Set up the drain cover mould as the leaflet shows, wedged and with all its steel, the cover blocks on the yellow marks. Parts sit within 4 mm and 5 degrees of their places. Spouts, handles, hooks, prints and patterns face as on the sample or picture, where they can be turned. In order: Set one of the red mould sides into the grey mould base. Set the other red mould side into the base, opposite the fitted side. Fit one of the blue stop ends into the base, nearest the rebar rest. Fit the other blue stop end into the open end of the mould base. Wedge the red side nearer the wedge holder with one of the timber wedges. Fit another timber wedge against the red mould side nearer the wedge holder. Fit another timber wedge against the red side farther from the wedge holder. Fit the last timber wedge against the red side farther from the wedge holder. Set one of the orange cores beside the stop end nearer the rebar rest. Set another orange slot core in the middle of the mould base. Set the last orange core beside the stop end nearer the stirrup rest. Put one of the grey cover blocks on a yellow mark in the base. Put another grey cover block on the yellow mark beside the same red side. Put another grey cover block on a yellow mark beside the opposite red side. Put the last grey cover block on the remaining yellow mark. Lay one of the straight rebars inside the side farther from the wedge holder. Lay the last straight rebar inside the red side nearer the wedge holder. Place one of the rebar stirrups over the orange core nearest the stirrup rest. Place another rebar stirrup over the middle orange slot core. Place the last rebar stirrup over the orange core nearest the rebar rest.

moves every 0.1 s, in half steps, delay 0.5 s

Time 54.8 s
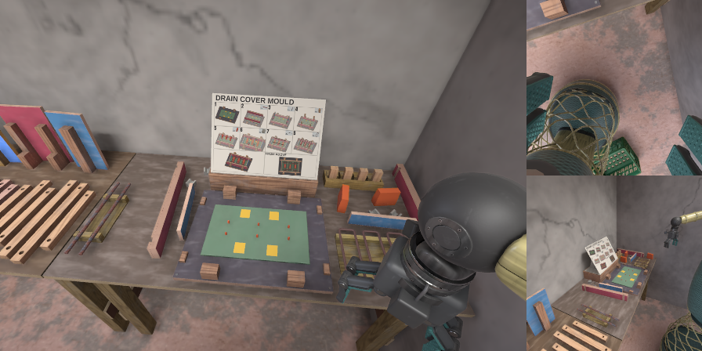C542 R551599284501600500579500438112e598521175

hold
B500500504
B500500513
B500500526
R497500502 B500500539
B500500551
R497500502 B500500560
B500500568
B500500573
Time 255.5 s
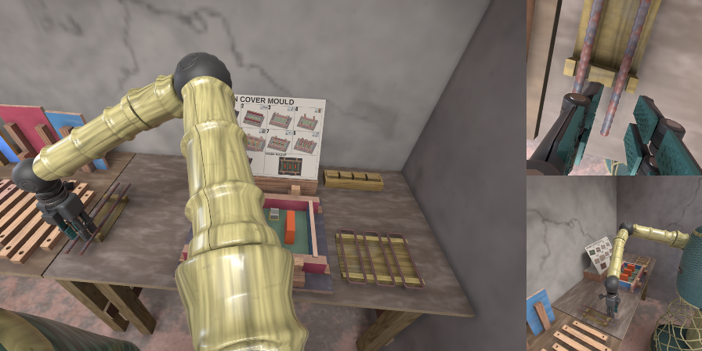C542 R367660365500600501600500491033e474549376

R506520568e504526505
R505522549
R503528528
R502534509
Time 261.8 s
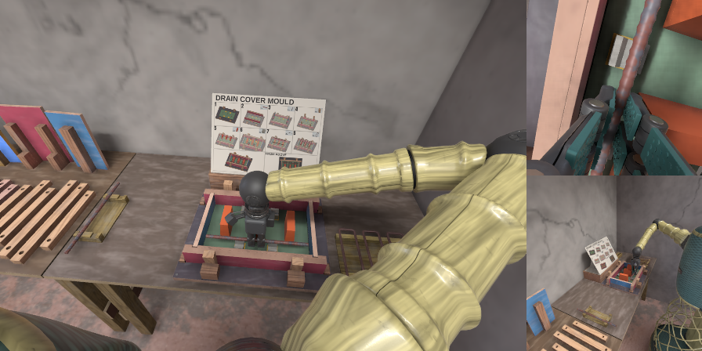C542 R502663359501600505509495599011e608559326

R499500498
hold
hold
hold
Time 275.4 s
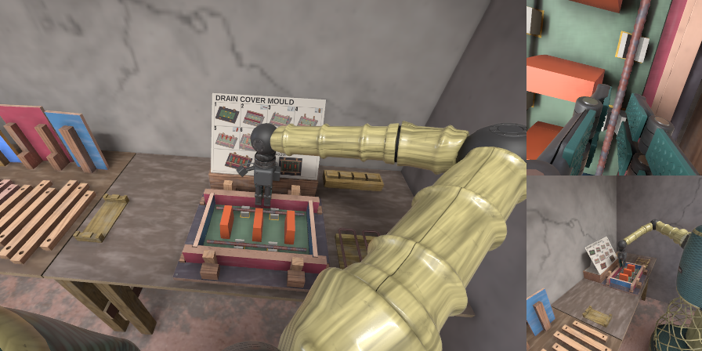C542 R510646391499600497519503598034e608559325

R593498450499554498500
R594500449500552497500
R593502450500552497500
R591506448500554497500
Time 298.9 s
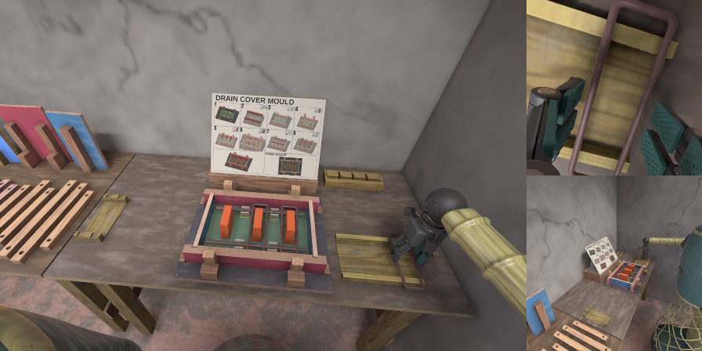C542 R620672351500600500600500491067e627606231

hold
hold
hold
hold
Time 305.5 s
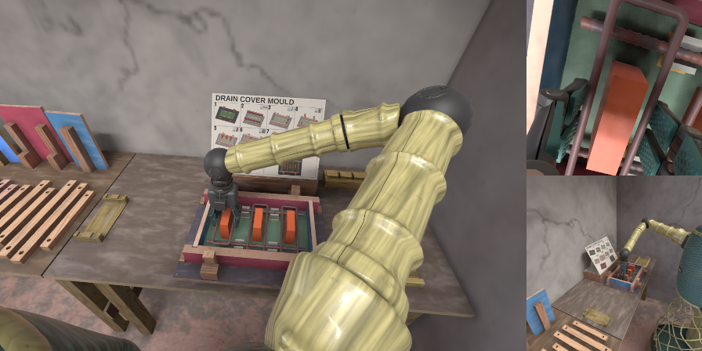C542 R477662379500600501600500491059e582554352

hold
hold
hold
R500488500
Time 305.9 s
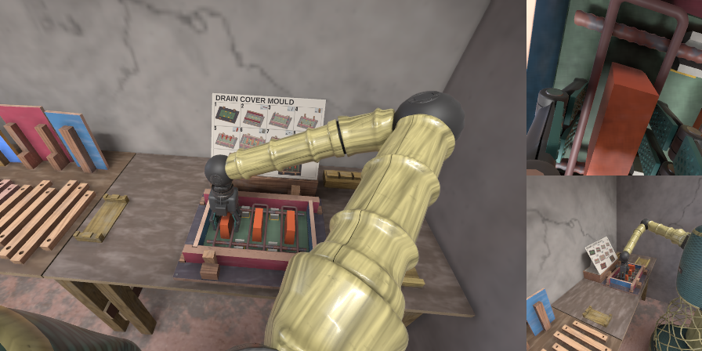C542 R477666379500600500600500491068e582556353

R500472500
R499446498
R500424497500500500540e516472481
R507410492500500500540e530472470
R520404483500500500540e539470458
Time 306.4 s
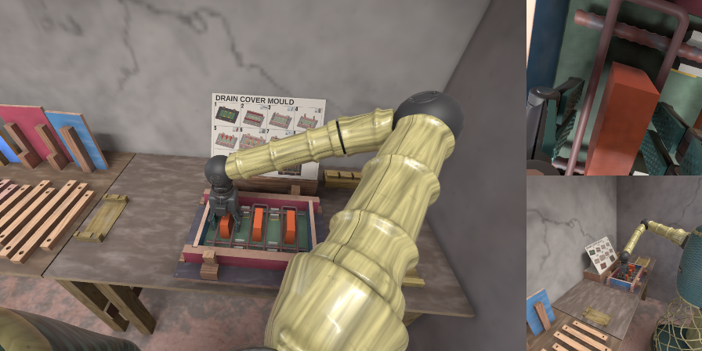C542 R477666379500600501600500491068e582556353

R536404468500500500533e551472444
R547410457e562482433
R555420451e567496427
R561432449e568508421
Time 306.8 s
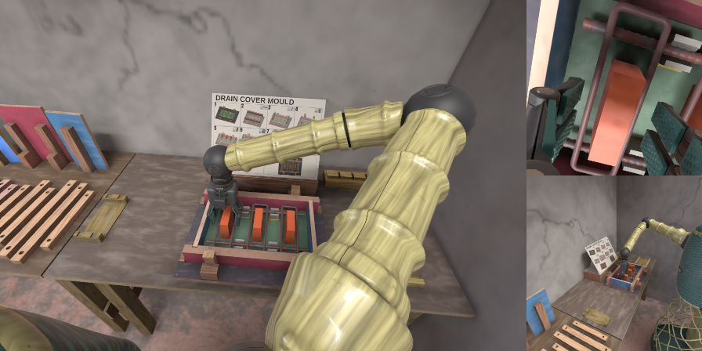C542 R477651378500600501600500491079e586550348

R565440446e566518418
R567444442
R562450446
R555458451
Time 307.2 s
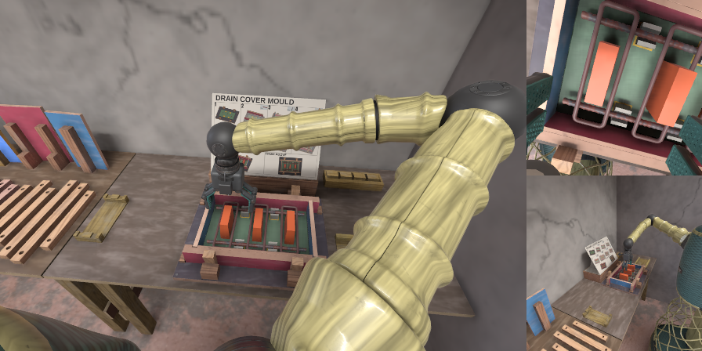C542 R485634371500600502600500491112e599546334

R545468461
R537478469
R524484479
R514490485
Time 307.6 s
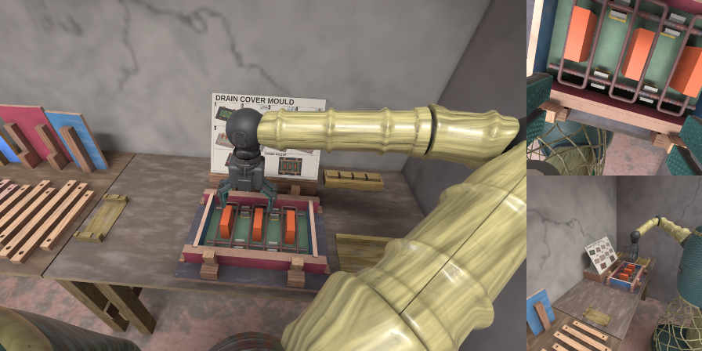C542 R499621359499600502600501491112e613552315

R507496492
hold
hold
hold
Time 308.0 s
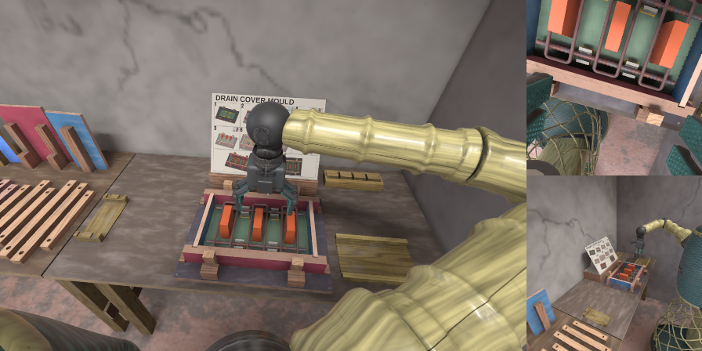C542 R509614352500600502600501491112e620558304

hold
hold
hold
hold
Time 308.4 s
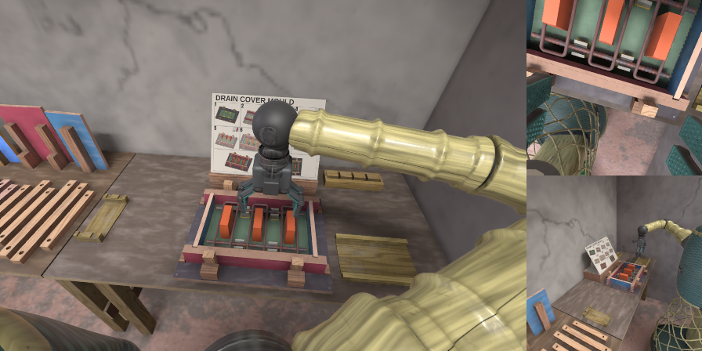C542 R510614350500600501600500491112e621559303

hold
hold
hold
hold
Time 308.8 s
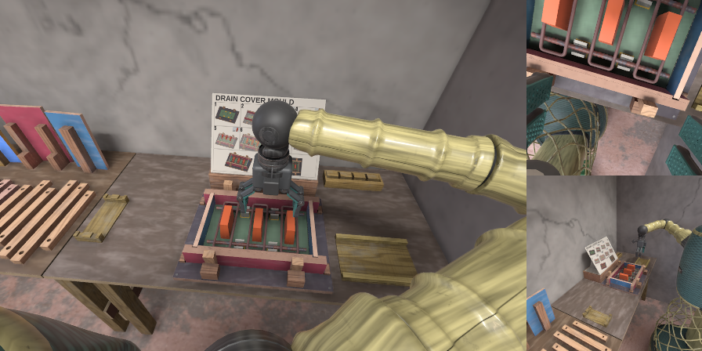C542 R510614350500600501600500491112e621559303

hold
hold
hold
hold
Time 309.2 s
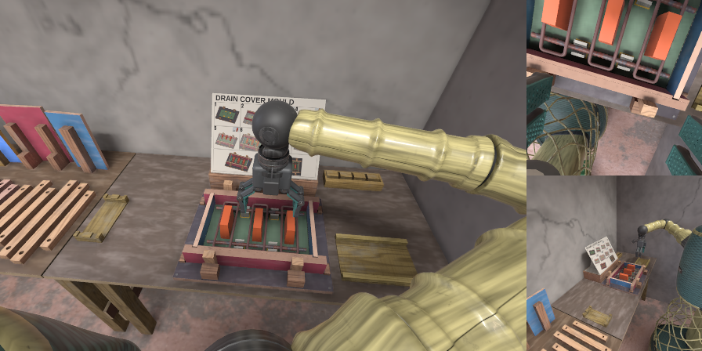C542 R510614350500600501600500491112e621559303

done
